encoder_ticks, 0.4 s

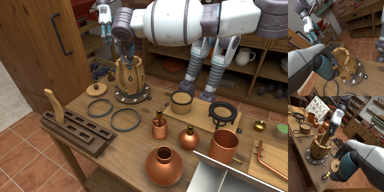R joints 50 67 -53 117 76 -54 -7, 561 -257 268, -1 0 -100, 64 77 0, 60, tips 21 18 153, 29 98 154, 6 98 155. L joints 76 33 -83 90 105 -63 -62, 613 -11 230, 1 -2 -100, 32 95 -2, 9, tips 21 -42 153, 30 -71 154, 6 -72 155. Torso joints 569. Base. Camera 996 644 654, -44 -63 -64, -79 61 -6
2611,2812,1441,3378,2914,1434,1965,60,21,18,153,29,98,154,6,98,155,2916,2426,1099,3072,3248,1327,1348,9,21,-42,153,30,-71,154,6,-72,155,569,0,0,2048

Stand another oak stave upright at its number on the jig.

2611,2812,1441,3378,2915,1435,1964,60,21,17,153,29,97,154,6,98,155,2916,2406,1100,3059,3267,1280,1289,0,23,-58,148,29,-62,151,6,-67,152,569,0,0,2048
